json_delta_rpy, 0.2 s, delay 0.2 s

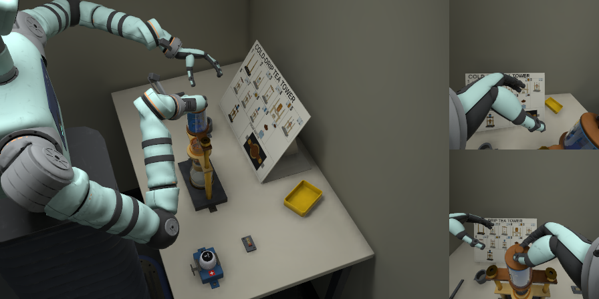R 417 66 1133, 22 68 -70, 95 -30 0, 5, tips 13 27 105, 13 52 105, 5 38 53. L 483 173 1119, 14 -75 -65, -98 -18 0, 77, tips 13 5 104, 18 -84 105, 3 -84 105. Base. Camera 171 -863 2012, 22 63 -75, 94 -35 -1

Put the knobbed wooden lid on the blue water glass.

{"right": {"position": {"x": -0.5, "y": -0.3, "z": -2.1}, "grip": 0.00}}
